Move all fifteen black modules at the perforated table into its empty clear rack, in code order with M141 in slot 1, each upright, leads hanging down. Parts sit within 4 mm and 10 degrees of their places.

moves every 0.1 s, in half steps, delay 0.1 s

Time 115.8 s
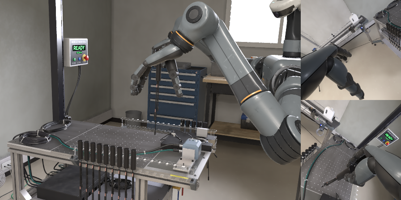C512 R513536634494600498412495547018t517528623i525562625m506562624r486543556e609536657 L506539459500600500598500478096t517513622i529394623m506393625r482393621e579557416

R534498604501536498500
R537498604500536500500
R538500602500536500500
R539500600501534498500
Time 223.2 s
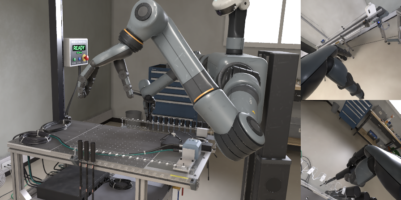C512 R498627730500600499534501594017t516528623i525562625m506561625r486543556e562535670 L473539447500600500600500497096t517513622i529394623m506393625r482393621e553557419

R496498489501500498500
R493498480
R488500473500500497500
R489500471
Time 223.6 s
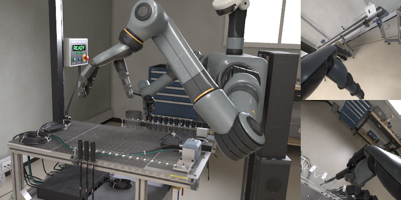C512 R497627727501600499534501594017t516528623i525562625m506561625r486543556e562535670 L473539447500600500600500497096t517513622i529394623m506393625r482393621e553557419

R489500471
R492500474
R493502482
R497506490
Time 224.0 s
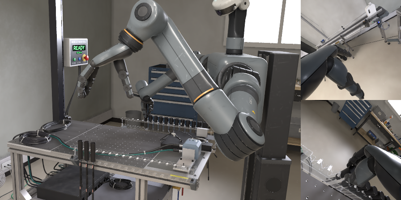C512 R495627721501600499534501594017t516528623i525562625m506561625r486543556e562535670 L473539447500600500600500497096t517513622i529394623m506393625r482393621e553557419

hold
hold
hold
hold
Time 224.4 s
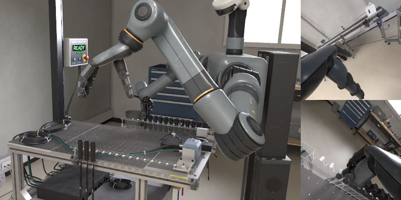C512 R495628720502600499534501594017t516528623i525562625m506561625r486543556e562536670 L473539447500600500600500497096t517513622i529394623m506393625r482393621e553557419

hold
hold
hold
R500500500t502514496i499492497m500492496
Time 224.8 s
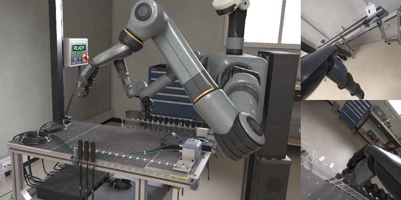C512 R495628720502600499534501594017t516528623i525562625m506561625r486543556e562536670 L473539447500600500600500497096t517513622i529394623m506393625r482393621e553557419

R500500500500502500500t500503499i500498499m500498499
Rt500499500i500501500m500501500
R500496500500498500500t500499500i500502500m500502500
R500484500t500499500i500502500m500502500
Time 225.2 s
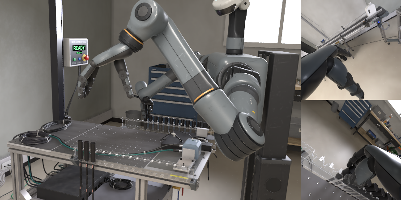C512 R495628720502600499535501594021t516526623i525564624m506563625r486543556e561536670 L473539447500600500600500497096t517513622i529394623m506393625r482393621e553557419

R500468500t500498500i500502500m500502500
R498446493497496500500t500494500i501507500m500508500r500499503
R492432481494488498500t501489500i501512500m500513500r500498506
R478440453483470492500t501486500i501516500m500517500r500498506
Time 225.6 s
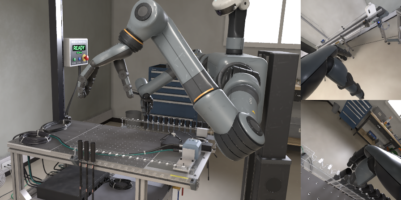C512 R494619719502600498531502595031t516521623i526569625m506569625r487542558e564529670 L473539447500600500600500497096t517513622i529394623m506393625r482393621e553557419

R463456424473450489500t500491500r500499506
R455468408469440489500r500500505
R453472404471436488500t500499500
R451474402472434491500
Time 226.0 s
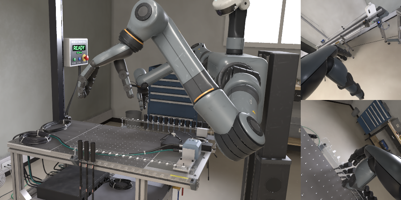C512 R485609699515597481489520597056t517510623i527583625m506583625r487540566e566523669 L473539447500600500600500497096t517513622i529394623m506393625r482393621e553557419

R454478402473434492500
R452482398475434493500
R452486398476434495500
R451488397477432497500
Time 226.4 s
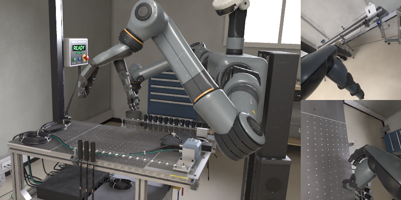C512 R476604677531592477446538575056t517510623i527583625m506583625r487541566e563525669 L473538447500600500600500497096t517513622i529394623m506393625r482393621e553557419

R453492396480432500500
R455494395480430503500e465522496
R455498395482430504500e462522494
R453502394484430508500
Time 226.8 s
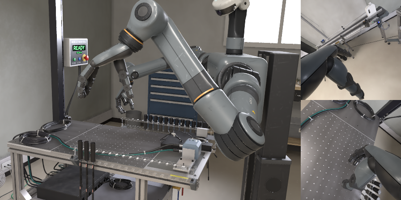C512 R467603657540590483419544538056t517510623i527583625m506583625r487541566e555530668 L473538447500600500600500497096t517513622i529394623m506393625r482393621e553557419

R455506395484432511500
R455508395486432512500
R457512394486432515500
R458516397485434516500
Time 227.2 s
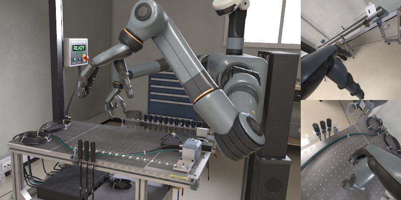C512 R456605632538592496409537481056t517510623i527583625m506583625r487541566e545538665 L473539447500600500600500497096t517513622i529394623m506393625r482393621e553557419

R459518396485432519500
R459520398487434523500e453536472
R461524400486434525500
R463528404488436526500
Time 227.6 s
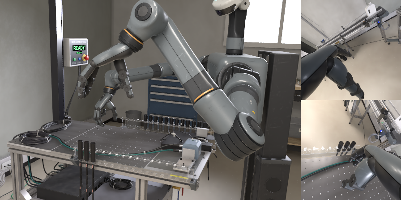C512 R447608612525597503423522440056t517510623i527583625m506583625r487541566e534547658 L473538447500600500600500497096t517513622i529394623m506393625r482393621e553557419

R466530406488438526500
R469528419488446526500
R473524434490456523500
R482518454492468517500
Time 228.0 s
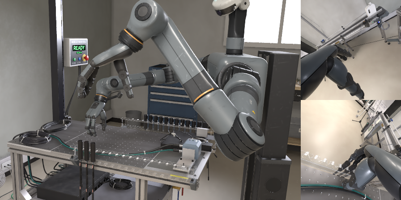C512 R439615592504600501456503410056t517510623i527583625m506583625r487541566e526556650 L473539447500600500600500497096t517513622i529394623m506393625r482393621e553557419

R489512469494480511500
R495506486498490506500
hold
R500498500499500502500
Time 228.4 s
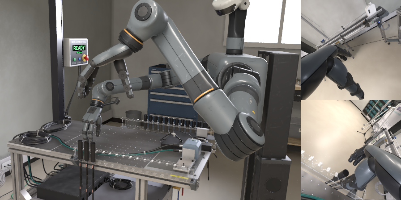C512 R437617587498600499465499406056t517510623i527583625m506583625r487541566e524558647 L473539447500600500600500497096t517513622i529394623m506393625r482393621e553557419

R500500500
R500502500t500504500i500497500m500497499
R500510500t500509500i499492500m500491499
R498522499t500513500i499488500m500488500
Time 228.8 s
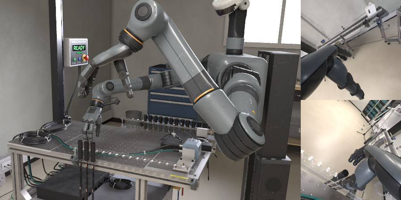C512 R437617587498600499465498406052t517512623i527581625m506582624r487541566e524559647 L473539447500600500600500497096t517513622i529394623m506393625r482393621e553557419

R498536499t500511500i499488500m500489500
R500542500t500510500i499488500m500488500
R500538503t500509500i499490500m500489500e498510493
R500528500t500508500i500495500m500495500e498504496
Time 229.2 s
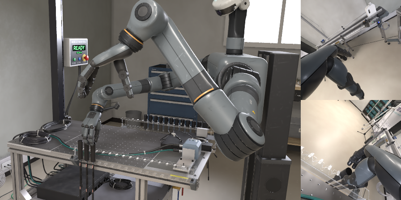C512 R437626587498600499465498406021t517527624i525565625m506564625r487541566e524562645 L473539447500600500600500497096t517513622i529394623m506393625r482393621e553557419

R500514500t500499500i500499500m500501500
R501506498t502511497i499493498m500495498r500500499
R497498490t503524491i499487495m500489495r500500497
R492492481t504532486i499483493m500485493
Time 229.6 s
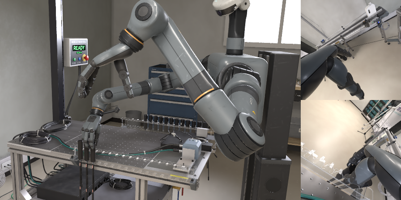C512 R436627586498600499465498406018t517529623i525564625m506563624r487541565e523562644 L473539447500600500600500497096t517513622i529394623m506393625r482393621e553557419

R489490474t504530488r500500497
R489490471t504532487i498480493m500484493r500500497
R489492471r500500497
R489496474t504531487i498481493r500500497
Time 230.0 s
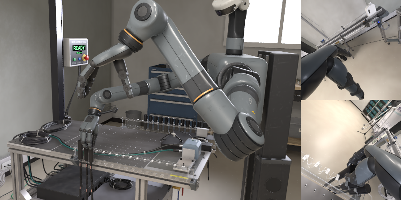C512 R434626581498600499465498406017t516529623i525563625m506562624r487541562e520562641 L473539447500600500600500497096t517513622i529394623m506393625r482393621e553557419

R491498473t504529488i499483494m500486494r500500497
R491498476t504527490i499484495m500487495
R495498484t504525491i499485495m500488495r500501498
Rt504523492i499485495m500488495
